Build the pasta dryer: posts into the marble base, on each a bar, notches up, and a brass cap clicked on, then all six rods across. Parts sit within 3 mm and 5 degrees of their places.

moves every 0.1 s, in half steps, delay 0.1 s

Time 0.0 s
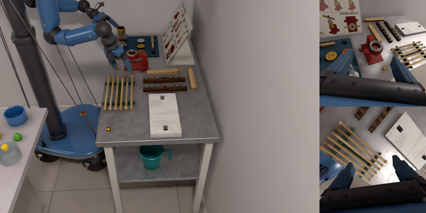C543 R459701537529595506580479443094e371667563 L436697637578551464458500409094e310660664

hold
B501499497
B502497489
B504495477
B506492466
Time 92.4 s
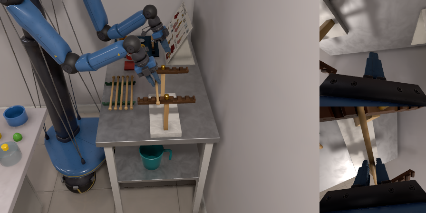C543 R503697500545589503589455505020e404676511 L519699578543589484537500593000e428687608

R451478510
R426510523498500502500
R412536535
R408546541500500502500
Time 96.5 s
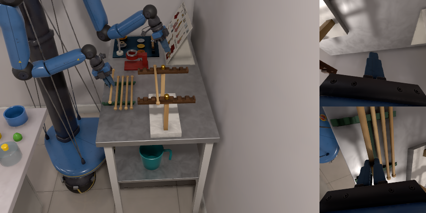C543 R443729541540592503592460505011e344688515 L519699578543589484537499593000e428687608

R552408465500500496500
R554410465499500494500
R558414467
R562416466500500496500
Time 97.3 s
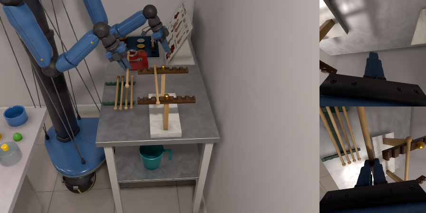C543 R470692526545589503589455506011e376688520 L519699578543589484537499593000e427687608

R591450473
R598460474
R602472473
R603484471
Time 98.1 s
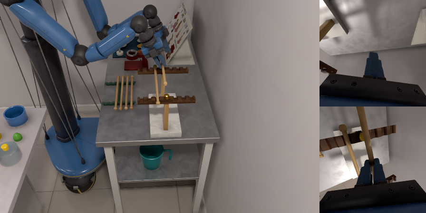C543 R513681513544590502589456506011e415669516 L519699578543589484537499593000e427687608

R596532462501502496500
R588534463501502496500
R569532469
R548526480500500496500
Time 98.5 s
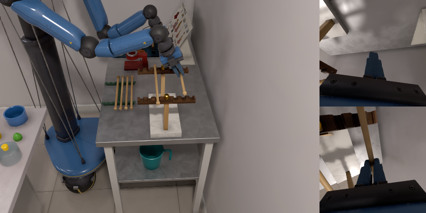C543 R533688504546589503589454505011e428655512 L519699578543589484537499593000e427687608

R523516491
R506506497
hold
hold
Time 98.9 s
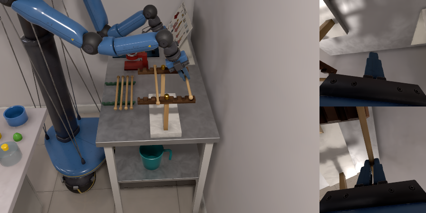C543 R538691502547588503588453505011e432650510 L519699578543589484537500593000e427687608

hold
hold
R508510501
R514520500
R512522501
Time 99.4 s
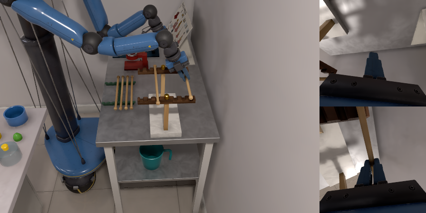C543 R539692502547588503588453505011e432649510 L519699578543589484537500593000e428687608

R506520499
R502516500
R498512500
R498506500
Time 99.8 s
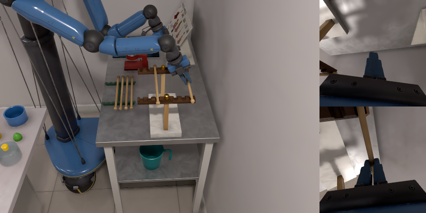C543 R541696502547588503588453505011e434647510 L519699578543589484537500593000e428687608

hold
hold
R500500500500500500510
R500500500500500500509
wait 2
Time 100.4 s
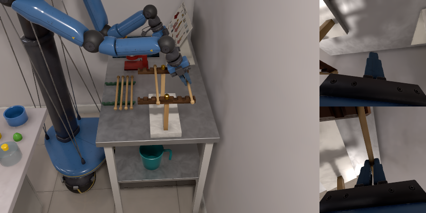C543 R541697502547588503588453505011e433647510 L519699578543589484537500593000e428687608

hold
hold
R496496500
R484476500
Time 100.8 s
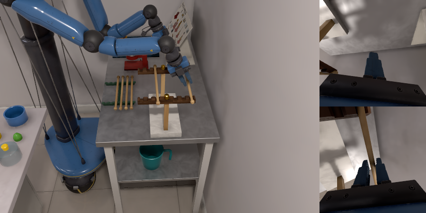C543 R540697502547588503588453505020e433647510 L519699578543589484537500593000e428687608

R468458500500500502500
R438452502500500504500
R410454503500500504500
R394464507501500506500
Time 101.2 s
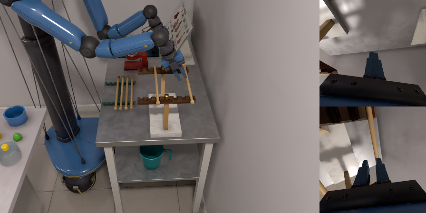C543 R530689503546589503589454505020e428654511 L519699578543589484537500593000e428687608

R390476509501500506500
R389490514499500506500
R389504516499500506500
R391520517501500506500
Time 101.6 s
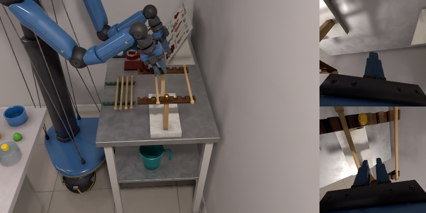C543 R507684505543590502590457505020e414669512 L519699578543589484537500593000e428687608

R394534519501500506500
R402548522
R408562525
R415572529
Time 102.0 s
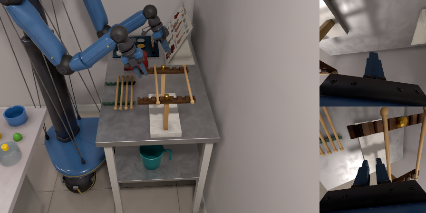C543 R485692509541591502591459505020e396680515 L519699578543589484537500593000e428687608

R421574532500500502500
R426572539
R429570545
R430568551
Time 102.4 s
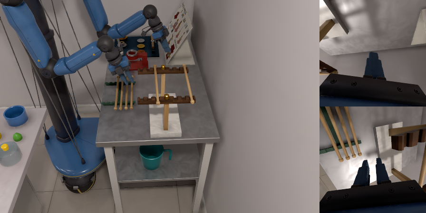C543 R468708517540592502591460505020e374688518 L519699578543589484537500593000e428687608

R430566557
R433562563
R438560568
R440558572
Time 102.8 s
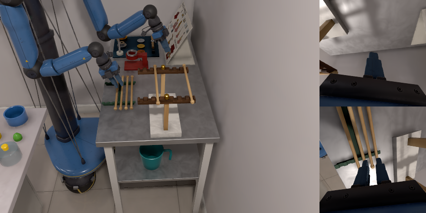C543 R453723530540592502592460505020e355690519 L519699578543589484537500593000e428687608

R444552569
R457540558
R469528544
R485514524
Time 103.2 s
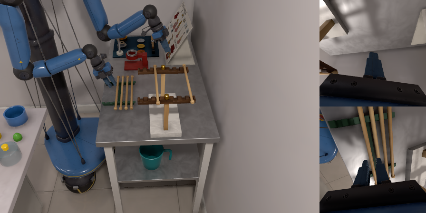C543 R442733544540592502591460505020e345689515 L519699578543589484537500593000e428687608

hold
R500500500
hold
R502502500
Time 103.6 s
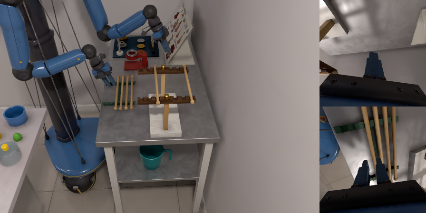C543 R441734546540592502592460505020e344688513 L519699578543589484537500593000e428687608

R508516501
R516532500
R522544499
R524548501
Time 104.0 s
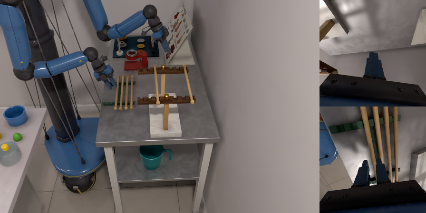C543 R443739546540592502592460505020e345689514 L519699578543589484537500593000e427687608

R518540502
R512528501
R506514501
hold
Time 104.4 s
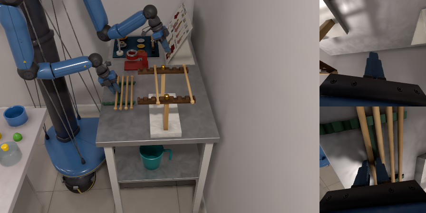C543 R447747546540592502592460505020e349689516 L519699578543589484537500593000e428687608

hold
hold
R500498500500500500480
hold
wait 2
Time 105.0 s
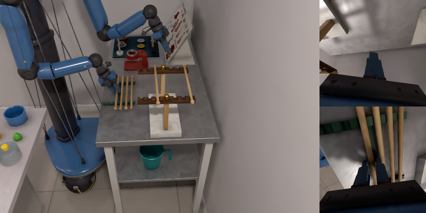C543 R447747546540592503592460505018e349689516 L519699578543589484537500593000e428687608

hold
hold
R498496498
R493476495
R493452489
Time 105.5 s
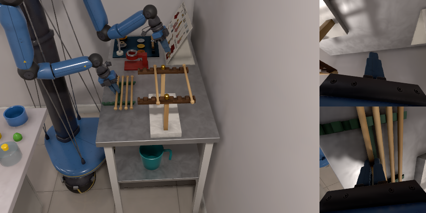C543 R447747546540592503592460505011e349689516 L519699578543589484537500593000e428687608

R509434471
R530424450498500498500
R541420441
R545420440500500498500
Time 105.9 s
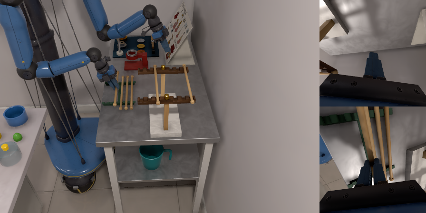C543 R449734540540591502591460505011e349689517 L519699578543589484537500593000e428687608

R543420440500500498500
R541416441498500498500
R539414443
R540414445498500498500
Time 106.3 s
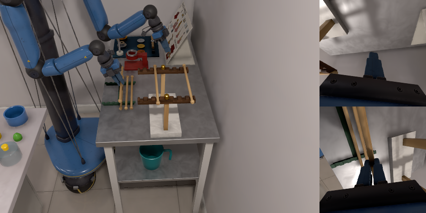C543 R458715526542591502591458506011e359690519 L519699578543589484537500593000e428687608

R542416447498500498500
R546418444498500498500
R557430443
R570446443500502498500
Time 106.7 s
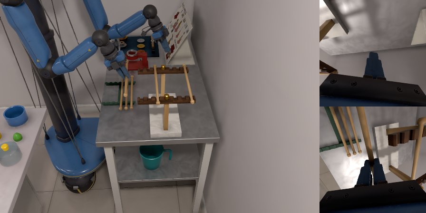C543 R467697514543590502590457506011e375688518 L519699578543589484537500593000e427687608

R582468450502502498500
R587488455502500498500
R573504467502500498500
R552510480502500498500
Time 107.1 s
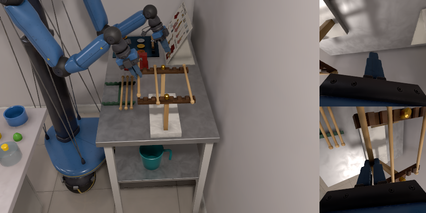C543 R485689503543590502590457506011e394681513 L519699578543589484537499593000e427687608

R527508491
hold
R498500502
hold
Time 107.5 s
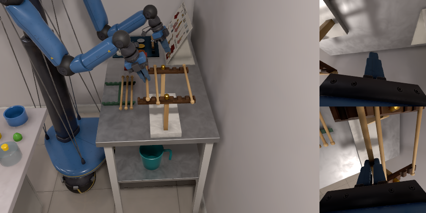C543 R492691500544590503590456505011e399679511 L519699578543589484537500593000e427687608

R500502502
R508510501 L500500500
R514520500502502498500
R512522501
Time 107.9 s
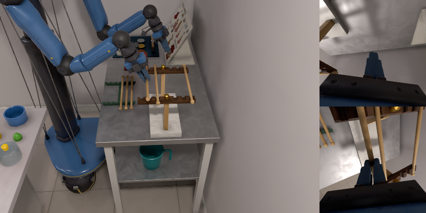C543 R492692500544590503590456505011e399679511 L519699578543589484537500593000e427687608

R504520500500500500500
R500516500
R500512500
R500506500
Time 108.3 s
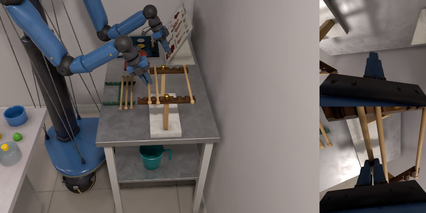C543 R494696500545589503589455505011e398680511 L519699578543589484537500593000e427687608

hold
hold
R500500500500500500510
R500500500500500500509
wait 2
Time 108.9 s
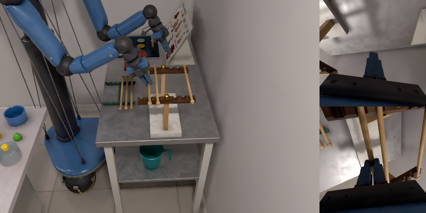C543 R494697500545589503589455505011e397680512 L519699578543589484537500593000e427687608

hold
hold
R490488501
R476470501
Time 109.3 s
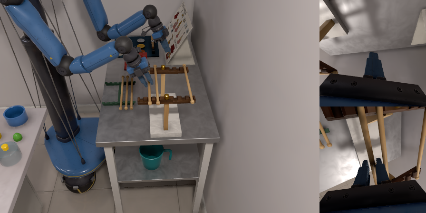C543 R494697500545589503589455505020e397680512 L519699578543589484537500593000e427687608

R455476512
R431508529
R417538544500500502500
R420550552
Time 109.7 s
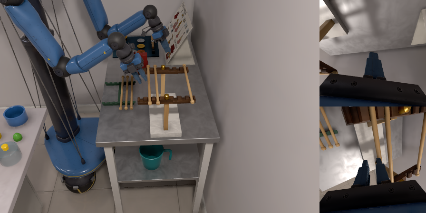C543 R485695503545589503589455504020e391683513 L519699578543589484537500593000e427687608

R429556559500500502500
R437562562499500504500
R444566565
R450568569500498502500
